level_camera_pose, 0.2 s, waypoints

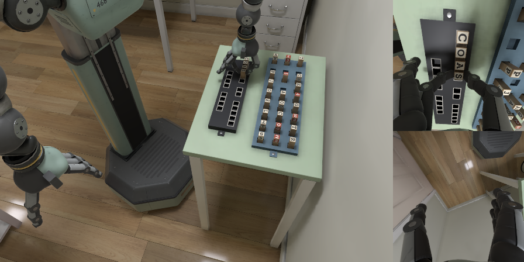R -326 570 264, 0 100 0, 60 0 80, 126, tips 0 -75 145, 23 74 147, 0 74 147, -23 74 147. L 122 765 828, -1 100 0, 96 1 -27, 12, tips 0 16 144, 23 -79 145, 0 -14 146, -23 -88 141. Base. Camera 803, -6 81 59, 100 7 0
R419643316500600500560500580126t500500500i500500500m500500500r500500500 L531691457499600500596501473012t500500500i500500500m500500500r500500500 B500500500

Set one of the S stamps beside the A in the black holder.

L530691457499600500596501473000t500499500m500501500r500499499
